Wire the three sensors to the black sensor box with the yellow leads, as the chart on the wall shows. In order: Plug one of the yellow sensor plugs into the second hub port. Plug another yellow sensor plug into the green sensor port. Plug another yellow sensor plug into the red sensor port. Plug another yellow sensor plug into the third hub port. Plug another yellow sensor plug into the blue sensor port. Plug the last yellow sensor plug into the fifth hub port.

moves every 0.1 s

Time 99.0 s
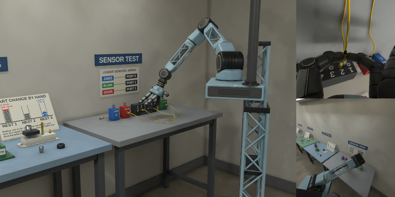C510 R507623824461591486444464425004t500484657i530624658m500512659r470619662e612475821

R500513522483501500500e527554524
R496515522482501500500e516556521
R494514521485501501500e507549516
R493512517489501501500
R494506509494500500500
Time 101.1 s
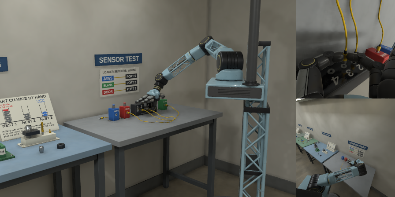C510 R500630838460583461443444439004t500484657i530624658m500512659r470619662e615505831

R496499505
R496500504
R495500504
R495499505
R494499506
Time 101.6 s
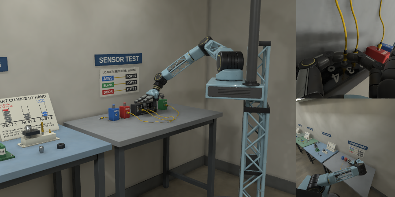C510 R499630840460583461443444440004t500484657i530624658m500511660r470619662e613506831

R493499507
R492500508
R492500507
R491499509
R499501501500500500500
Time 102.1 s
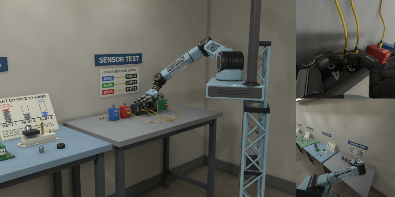C510 R498630841460583461443444440004t500484657i530624658m500512660r470619662e612507831

R500501499
hold
hold
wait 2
R499500498
R500500497
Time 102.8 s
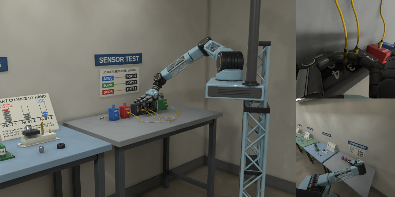C510 R498630841460583461443444440004t500484657i530624658m500512660r470619662e612506831

R501500497
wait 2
Rt500509495i500502498m500485491r500503497
Rt500500499i500501500m500499500r500501500
Rt500499500m500501500
Rt500499500
